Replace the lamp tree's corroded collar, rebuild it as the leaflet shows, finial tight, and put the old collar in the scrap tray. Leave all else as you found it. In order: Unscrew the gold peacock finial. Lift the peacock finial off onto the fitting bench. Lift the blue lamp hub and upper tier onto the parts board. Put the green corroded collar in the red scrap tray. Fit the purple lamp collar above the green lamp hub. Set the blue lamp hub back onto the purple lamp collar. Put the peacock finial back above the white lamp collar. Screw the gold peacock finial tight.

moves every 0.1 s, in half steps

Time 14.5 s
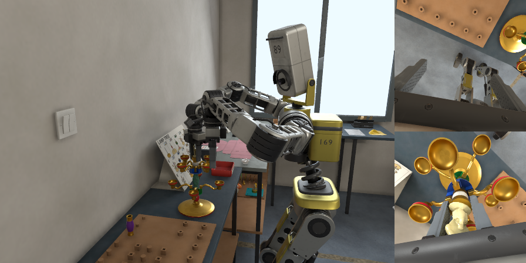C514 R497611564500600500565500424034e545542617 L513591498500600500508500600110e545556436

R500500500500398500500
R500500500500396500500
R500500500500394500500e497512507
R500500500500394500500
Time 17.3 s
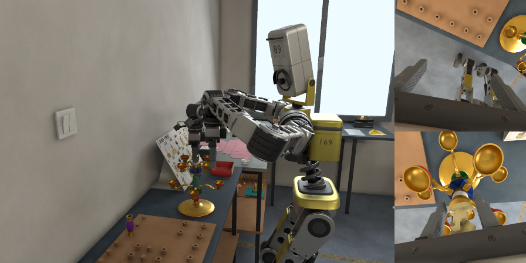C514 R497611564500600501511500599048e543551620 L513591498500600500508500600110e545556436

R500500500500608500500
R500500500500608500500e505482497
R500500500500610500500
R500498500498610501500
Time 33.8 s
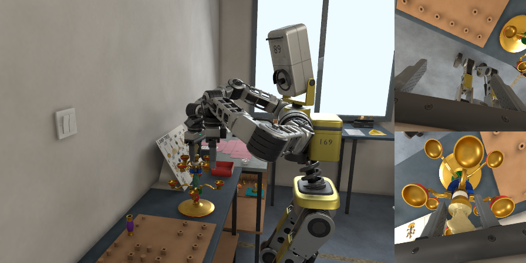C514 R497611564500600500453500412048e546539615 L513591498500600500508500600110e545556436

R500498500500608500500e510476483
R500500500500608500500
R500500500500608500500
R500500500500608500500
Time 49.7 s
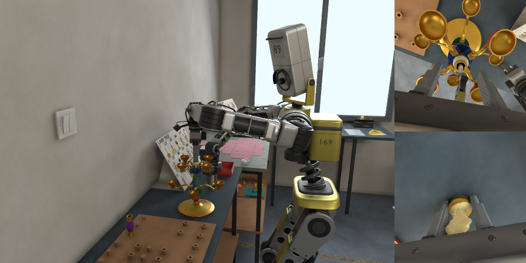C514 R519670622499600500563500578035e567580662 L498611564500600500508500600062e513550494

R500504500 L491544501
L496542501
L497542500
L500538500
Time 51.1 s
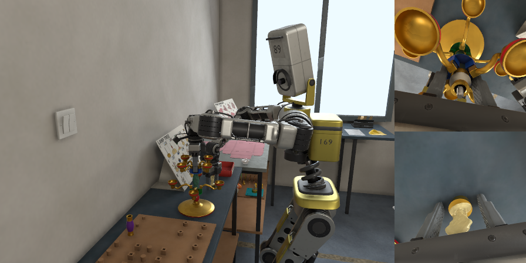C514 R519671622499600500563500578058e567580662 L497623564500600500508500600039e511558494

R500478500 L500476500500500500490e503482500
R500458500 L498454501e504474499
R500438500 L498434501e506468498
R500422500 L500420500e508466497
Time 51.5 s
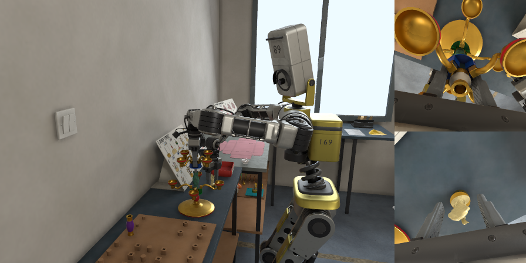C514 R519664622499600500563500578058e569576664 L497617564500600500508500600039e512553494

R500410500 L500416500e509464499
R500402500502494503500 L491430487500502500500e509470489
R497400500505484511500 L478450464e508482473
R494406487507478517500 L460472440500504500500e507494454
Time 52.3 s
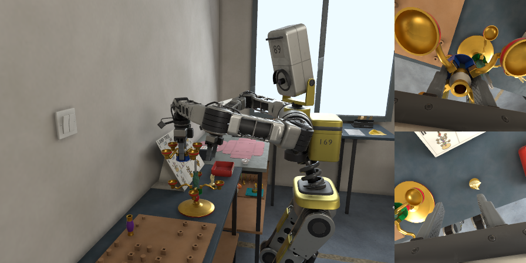C514 R515626610480598505542504591058e569558664 L483603543500600501515499599039e515550478

R483468409507476520500 L448540419500506500500e507524458
R482472405508476519500 L449548423498508501500e508528463
R481472403507478517500 L453554426498508501500e507530468
R483470402505478518500 L455556429500508500500e506530474
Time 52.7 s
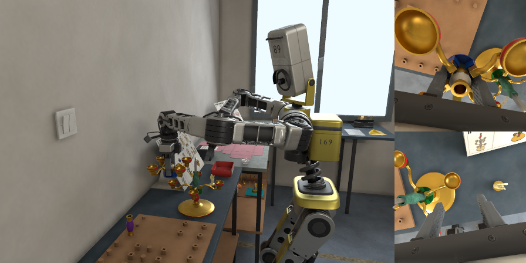C514 R511619589466594506525503597058e557554652 L471614526501600500521500598039e517557470

R484470404505478518500 L455560429500506500500e505530479
R484474411504480517500 L458568437500506500500e504534485
R485476423503482515500 L466578448501506502500e498538494
R490482441504486512500 L476586463500504503500e497538500
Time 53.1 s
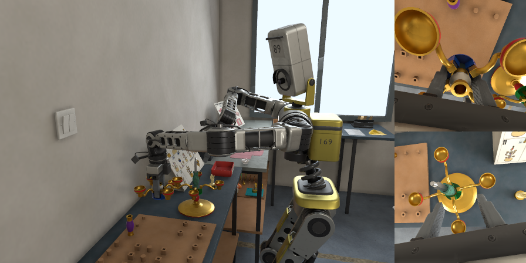C514 R507613570453588503510501600058e549550637 L462630512501600501526499597039e517564467

R496488459503490508500 L488594479e494542509
R496492476 L494592492e493542515
R497496492500498503500 L500584500500500500500e494540516
L501564504e494528519
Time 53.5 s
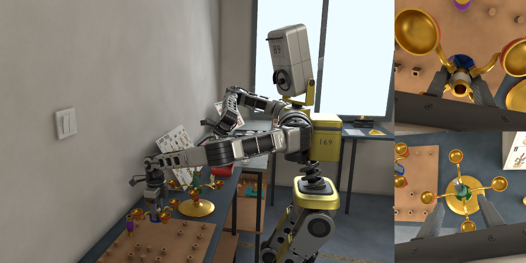C514 R506611564450586502505500600058e547549632 L460651508501600500526500596039e516574469

L501542504e498522511
L501520502e497510507
L503506500
hold
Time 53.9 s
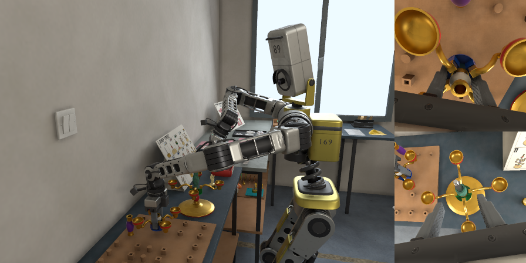C514 R506611564449586502505500600058e547549632 L460658509501600500526500596039e516577471

L500496500
R502500499
hold
R497506500500500500492 L501500502
R491516501 L501508502
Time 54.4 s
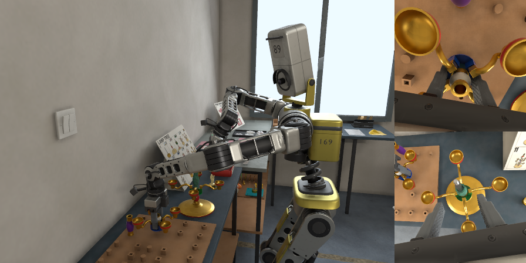C514 R506612564449586502505500600055e547549632 L460659509500600500526500596039e516577471

R484528501 L500514500
R477542502 L499516498
R474546501502500499500 L502518499
R477542502 L502518499
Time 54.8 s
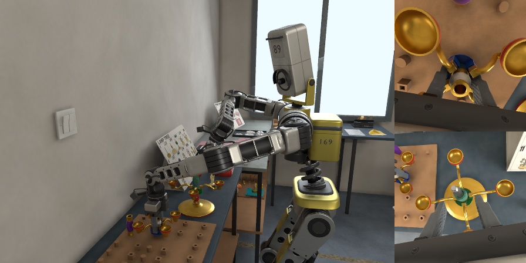C514 R501620564450587503505500600050e545554631 L460663508500600500526500597039e516580473

R480536499 L500516500
R481534501 L500516500
R484530501 L500510500
R487524502
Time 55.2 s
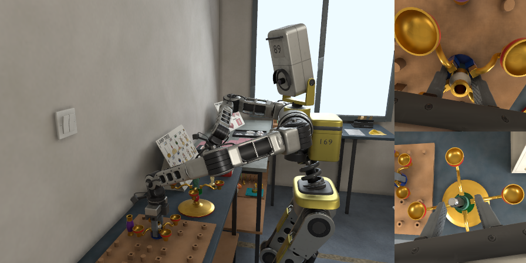C514 R497628564450587503505499600050e544559629 L460667508500600500526500596039e516582474

R490516500 L502502499
hold
R500502500
hold
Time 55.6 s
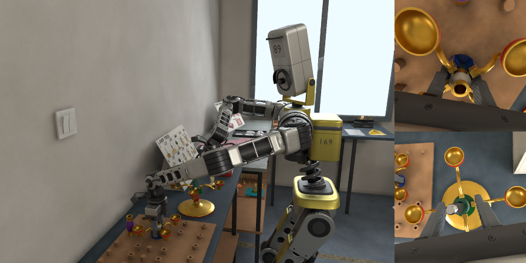C514 R496630564450587503505499600050e543560629 L460667508500600500526500596039e516582474

hold
L500496500
hold
hold
hold
L500496500
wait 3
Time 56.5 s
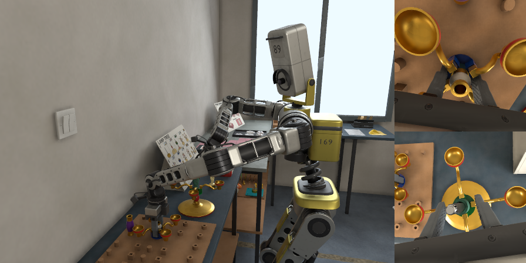C514 R496630564450587503505499600050e543560629 L460667508500600500526500596039e516582474

R500500500500500500460 L500500500500500500521
R500500500500500500460
R500500500500500500460
R500500500500500500474
R500496500 L500498500
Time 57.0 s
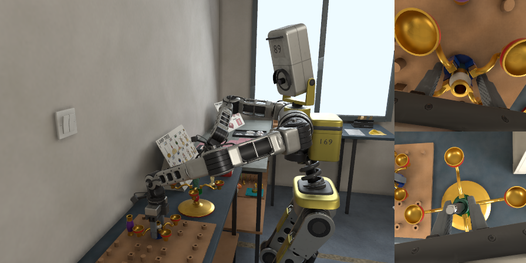C514 R496630564450587503505499600026e543560629 L460667508500600500526500596060e516582474

R500482500 L502488499
R500462500 L502474499
R502440499 L500452500
R500420500 L498434501
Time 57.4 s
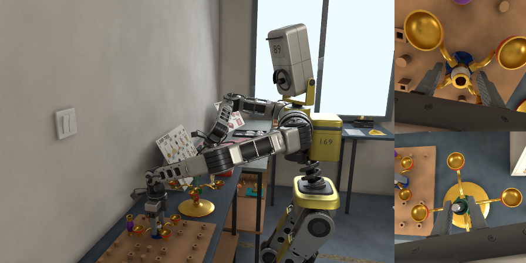C514 R496622564450587503505499600026e544556629 L460661508500600500526500596060e516579472

R500404500 L491424501501498504500
R499394498 L482428503501496512500
R499392498 L472452502502494520500
R500394503 L465474502504490527500e506482484
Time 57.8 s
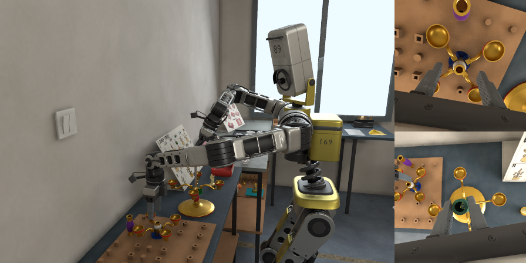C514 R496603564450587503505499600026e547545630 L457647509493600501524501597060e517572467

R504400512500504500500 L460484501506488530500e509488481
R508414529500510500500 L458484503506490533500e505490487
R520452560500520500500 L458484503506490533500
R529488587500530500500 L458484503506490530500
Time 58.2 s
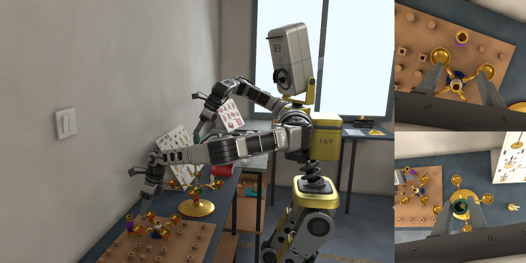C514 R498583571451587507513500599026e552537635 L447642509468595504515501599060e519570464

R534510601500536500500 L465488502504490527500
R533518604500536500500 L470488502503492522500
R535526602500534500500 L478492500504494517500
R535534600500530500500 L487496499502496510500
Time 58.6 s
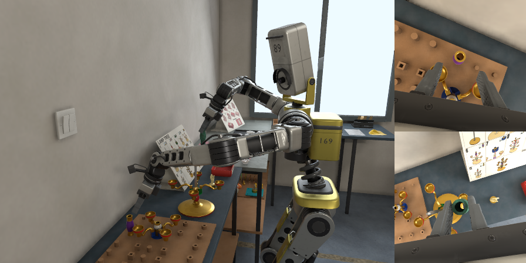C514 R506586594454587519538500592026e561538649 L440640510452588504509500600060e519570463

R533542596500528500500 L494498499
R534546594502526499500
R533550589502522499500
R532554588500522500500
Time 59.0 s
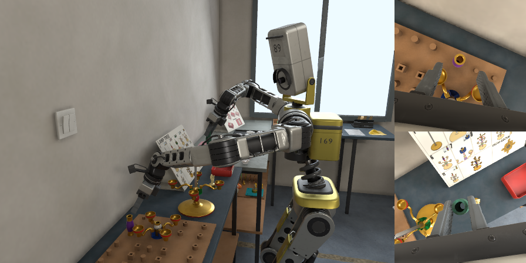C514 R514597614458587528555500583026e571545662 L440640510450587504508500600060e519570463

R532556588500522500500e556532546
R532556588500522500500e557532540
R532554588502522499500e559534539 L500498500
R532556588502522499500e558536535
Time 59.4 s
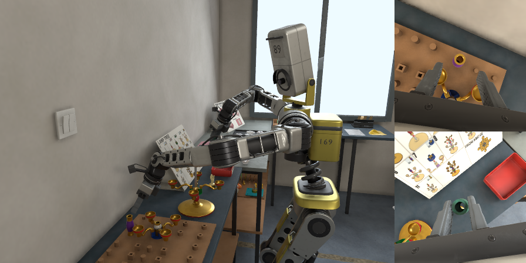C514 R520608631463587533567500574026e584553672 L440640510450587504508500600060e519571463

R532556588500522500500e559538529
R532556585500522500500e563532527
R532556585500522500500
R531554586500522500500
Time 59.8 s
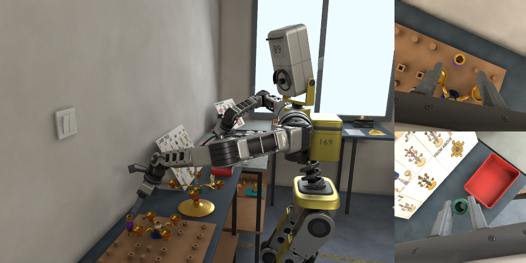C514 R527621651469587539578500562026e598560677 L440640510451587504508500600060e519571463

R533556586500522500500
R532554585500520500500
R528548575502518499500
R524540562503516500500
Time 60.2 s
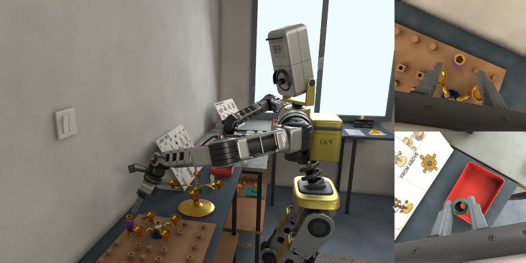C514 R535634671477587544588500547026e609566679 L440640510450587504508500600060e519571463

R516528545501512502500
R511516529500508500500
R506506513
hold
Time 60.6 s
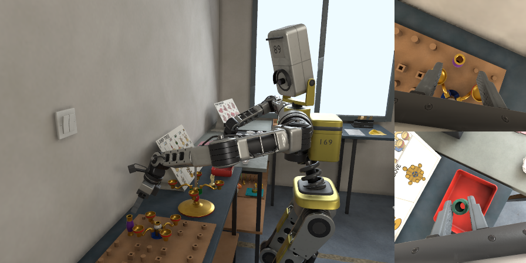C514 R537639678480587546591500541026e612567680 L440640510450587504508500600060e519571463

hold
hold
R499510498 L493510500500500500490
R499524498 L486522500
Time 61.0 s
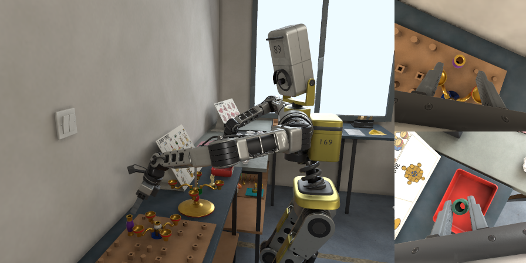C514 R538640678480587546591500541026e611568680 L439641510451587504508500600050e519572463

R499538498 L480532499e490512521
R499544498 L476536500500502503500e490516524
R499540498 L477538499e492520523
R499530498e485504496 L481534501e492520523
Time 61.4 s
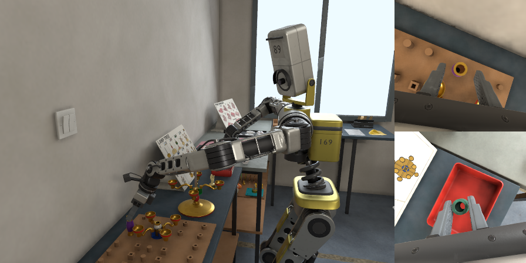C514 R537649678480587546591500541026e608569679 L434648510450586504509500600050e517575468

R499522498e489502498 L484526501
R500516500e490498500 L488520501
R502516499e492500499 L493514500
R499514498
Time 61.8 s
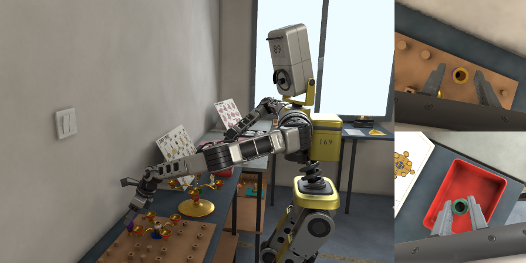C514 R537654678480587546591500541026e605569679 L431653510450586504509500600050e516578472

hold
R500502500
hold
hold
R501502502500500500528 L500500500500500500460
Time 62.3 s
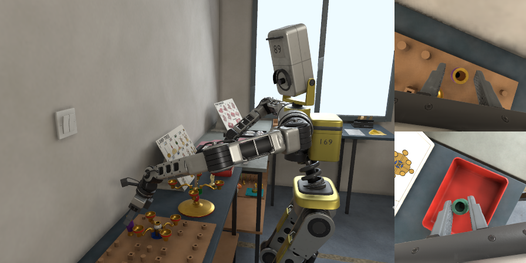C514 R537654678480587546591500541026e604570679 L432653510450586504509500600049e516578472

L500500500500500500460
L500500500500500500465
hold
hold
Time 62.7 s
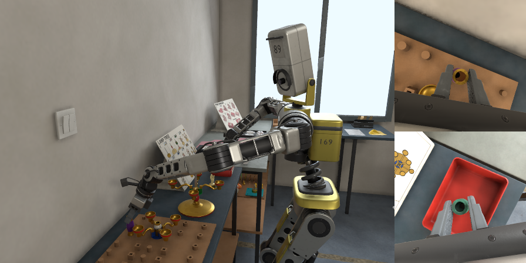C514 R537654678479587546591500541038e604570679 L431653510450586504509500600025e516578472

hold
hold
R499498498
R499490498 L500492500
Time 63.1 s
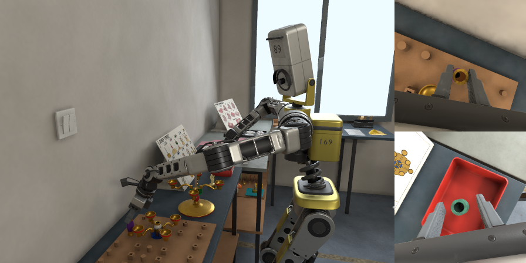C514 R537654678480587546591499541054e604570679 L432653510450586504509500600025e516578472

R500478497 L500478500
R502458496 L500454500
R503438493 L500430500
R502436486499496498500 L503414505
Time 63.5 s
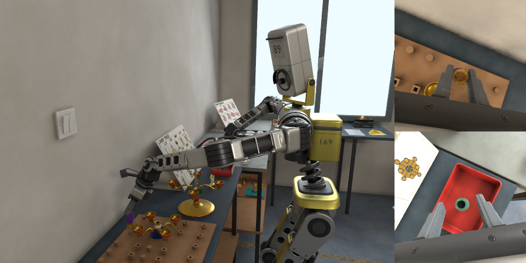C514 R537646677479586546591500541054e608568679 L432644510450586504509500600025e516574470

R501450473497486495500 L511404509
R495472462494478492500e504496502 L526406523500506500500e510452479
R492492454492474489500e486492498 L546420541500512500500e513456476
R494506450492470486500 L559434554500516500500e512466479
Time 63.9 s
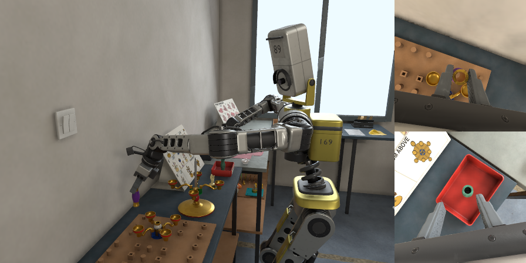C514 R536639668478590538582496557054e609566679 L439623517450586507515500599025e518565465

R493508449494468487500 L564440557500518500500e510466486
R493508449492468489500 L568442560499518498500
R493508449491470487500 L568442560500518497500
R493508449491470487500 L568442562502518499500
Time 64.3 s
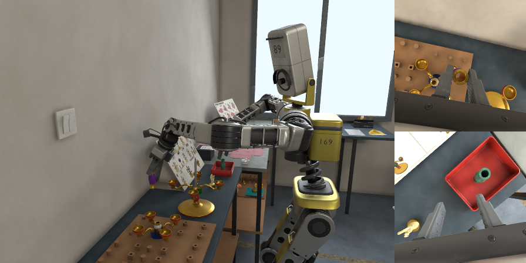C514 R535641656480594527565492575054e604565679 L454610529452587514528500596025e520558462

R492508450491468487500 L567442561500518500500
R493508449492468489500 L570442561500518500500
R494508450494470487500 L570442561500518500500
R496508449492470486500 L568444562500518500500e498466518
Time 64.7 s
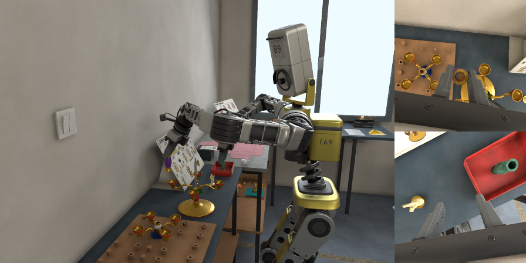C514 R533642647483597518547492588054e597565678 L468599541453586519539501592025e521552463

R494508450491470487500 L568444562502518499500e497464524
R494508450492468489500 L571452563500518500500e497468527
R496508449492468489500 L576466567500518500500e492474535
R496506449491470487500 L573484563500518500500e492478535
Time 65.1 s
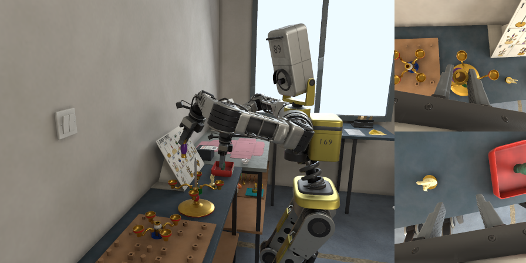C514 R532644634490599508521494598054e589564675 L486588556457586526553501585025e520545470

R494506450491470487500 L565500555500516500500
R495506455492472489500 L550508543502512499500
R496506459493474490500 L535508532502510499500
R497504468494480492500 L520506518
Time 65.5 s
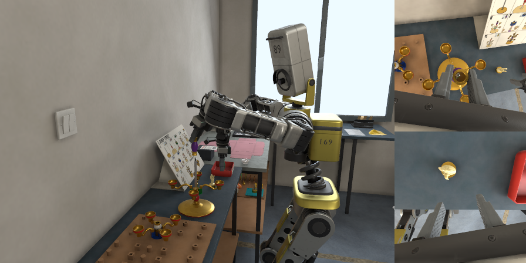C514 R531645624498600501500499600054e581565672 L496590565460586530560500580025e518544476

R500502478497488495500 L509502506500502500500
R501502487499492498500
hold
L500498500
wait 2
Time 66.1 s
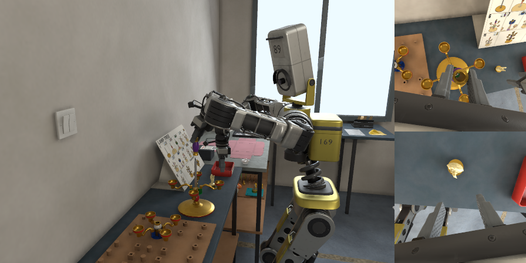C514 R531646622499600500495500600054e578565671 L496590565460586530560500580025e518544476

L498508501
L497518502
L498524501
L500526500
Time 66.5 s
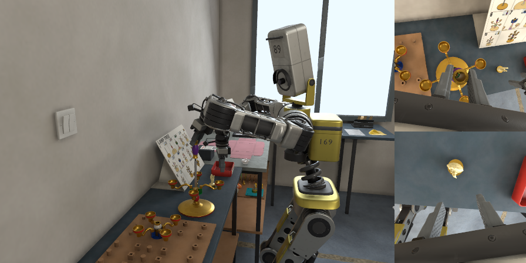C514 R531646622499600500496500600054e578565671 L496594566460586530560500580025e517545477

L500528500
L502530499
L502534499
L500542500
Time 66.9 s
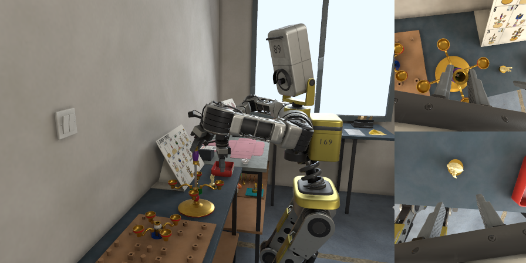C514 R531646622499600500496500600054e578565671 L496602565460586530560500580025e516549477

L500556500e493520505
L500566500
L500572500
L502572499
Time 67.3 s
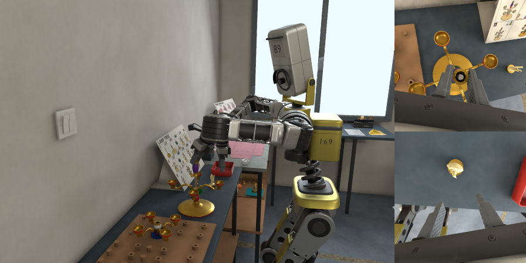C514 R531646622499600500496500600054e578565671 L496617566460586530560500580025e514555478

L502562499
L502548499
L500534500
L500524500e498506501
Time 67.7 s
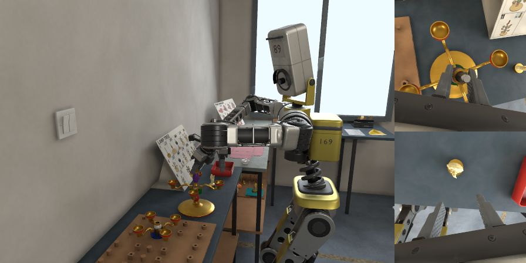C514 R531646622499600500496500600054e578565671 L496627565460586530560500580025e513562479

L500518500
L500516500
hold
L502502499
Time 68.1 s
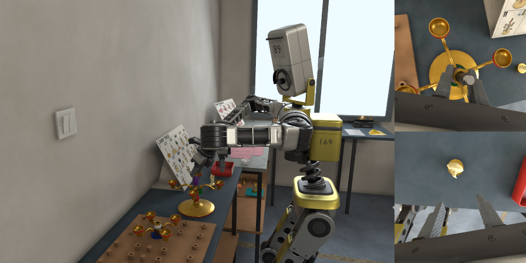C514 R531646622499600500496500600054e578565671 L496630565460586530560500580025e513563480

hold
hold
L500502500500500500538
hold
hold
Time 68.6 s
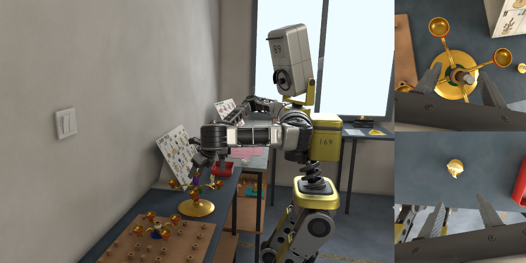C514 R531646622499600500496500600054e578565671 L496630565460586530560500580063e513563480

hold
L502498499
L507486495
L510472490
L520456486
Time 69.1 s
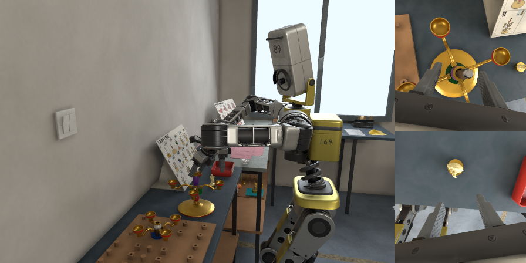C514 R531646622499600500496500600054e578565671 L497627564460586530560500580063e513562478

L526442477
L524438464498498497500
L513442449495494493500e523462457
L487470433492488486500e527476447
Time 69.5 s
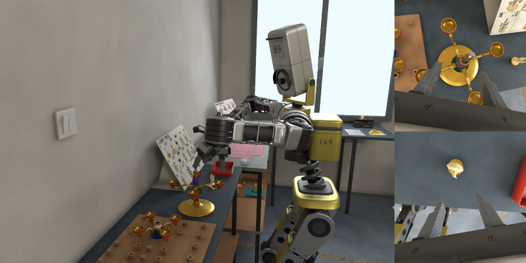C514 R531646622499600500496500600054e578565671 L502614557461588528559500581063e517554470

Re495492496 L461500420491484480500e527498444
L449518413490482478500
L449526413490482478500
L452534417490484478500
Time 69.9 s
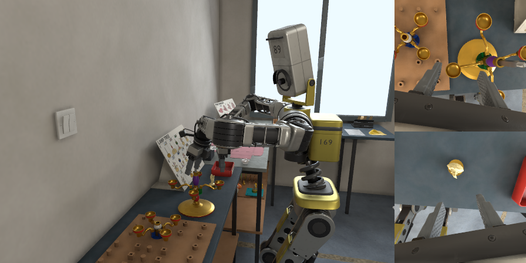C514 R531646622499600500495500600054e578564670 L492616538472595517548498588063e523556459

L454542420490484478500
L455550422491484480500
L457554425490484482500e505516489
L460558428491486484500e500512497
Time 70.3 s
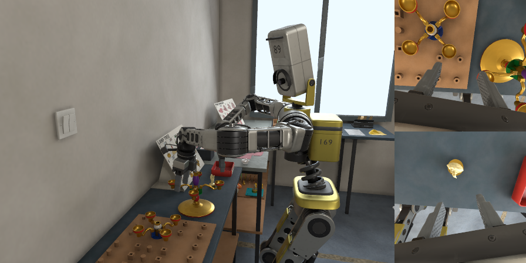C514 R531646622499600500496500600054e578564670 L483625523485598509538497592063e524561455

L461558434491486484500
L464554442492488486500
L471546452494490487500
L480532465494492492500
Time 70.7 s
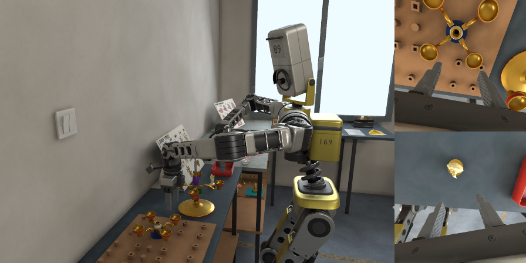C514 R531646622499600500496500600054e578564670 L474639508498600502528499596063e523565457

L487520478497494495500
L494510487
hold
hold
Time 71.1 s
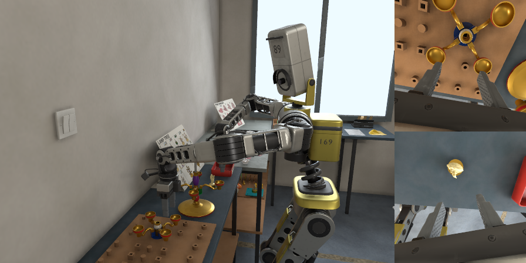C514 R531646622499600500496500600054e578564670 L472642505500600500525500597063e522566457

hold
L490508502
L477518506
L465530512
